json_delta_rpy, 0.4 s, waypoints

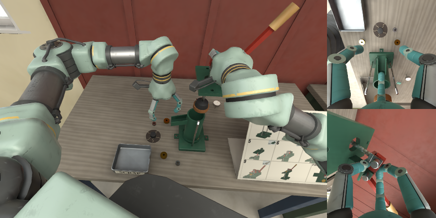R 547 70 430, 91 32 -25, 24 8 97, 13, tips 0 -33 148, 3 -2 143, -7 -2 142. L 478 227 198, 0 0 -100, 61 79 0, 92, tips 0 54 146, 47 -27 146, -46 -27 146. Base. Head 26 48. Camera 101 38 673, 60 29 -75, 44 -90 0

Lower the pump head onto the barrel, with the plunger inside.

{"right": {"position": {"x": -7.8, "y": 14.9, "z": -19.5}, "rotation": {"roll": 0.0, "pitch": -0.3, "yaw": 0.0}, "grip": 0.18, "thumb": {"thumb_x": 0.0, "thumb_y": 38.5, "thumb_z": -19.2}, "index": {"index_x": -30.1, "index_y": -13.8, "index_z": -30.2}, "middle": {"middle_x": 30.0, "middle_y": -11.0, "middle_z": -26.0}}, "left": {"position": {"x": -0.9, "y": -0.6, "z": 0.4}, "rotation": {"roll": 0.1, "pitch": -0.1, "yaw": 0.0}, "thumb": {"thumb_x": 0.0, "thumb_y": -0.1, "thumb_z": 0.0}, "index": {"index_x": 0.3, "index_y": -0.1, "index_z": 0.0}, "middle": {"middle_x": -0.3, "middle_y": -0.3, "middle_z": 0.0}}, "base": {"forward": 0.1, "left": 0.0, "turn_left": 0.0}}
